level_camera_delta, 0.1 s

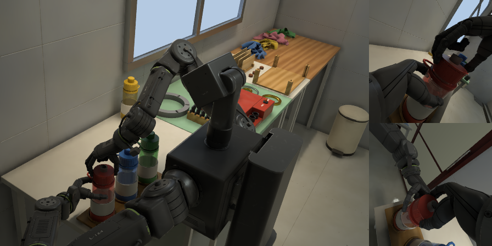R -148 749 909, 0 100 0, -100 0 -6, 54, tips 10 5 104, 21 72 105, 6 72 105, -8 34 49, -18 34 44. L -155 812 906, 85 31 43, 45 0 -89, 61, tips 12 -3 105, 19 -77 106, 6 -76 106, -9 -36 47, -18 -35 43. Base. Camera 1736, 7 51 86, 99 -13 0

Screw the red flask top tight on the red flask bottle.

R499500499500525501485t508532494i498486498m500486497r500501499l500501499 L500501501500500500485t502469496i498515500m500514498r500501500l500500500 B500500500
